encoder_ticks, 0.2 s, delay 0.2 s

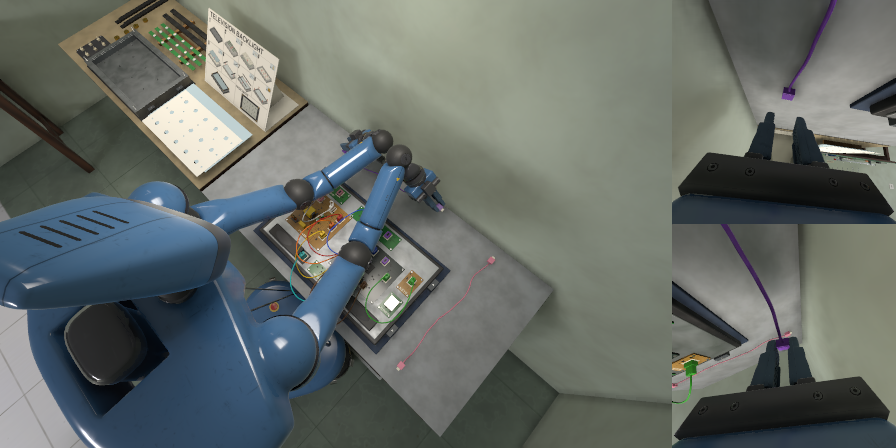R joints -18 53 67 -49 -112 93, 697 -178 135, 18 -67 -72, 96 -2 26, 17. L joints -12 57 44 -46 -107 91, 707 238 62, -1 71 -70, -100 -1 0, 28. Torso joints 498. Base. Camera 153 -341 1155, 24 32 -92, 71 -70 -6
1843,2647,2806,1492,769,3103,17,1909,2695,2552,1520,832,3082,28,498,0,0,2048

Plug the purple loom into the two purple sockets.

1843,2647,2807,1492,769,3103,0,1913,2684,2522,1534,863,3110,28,498,0,0,2048
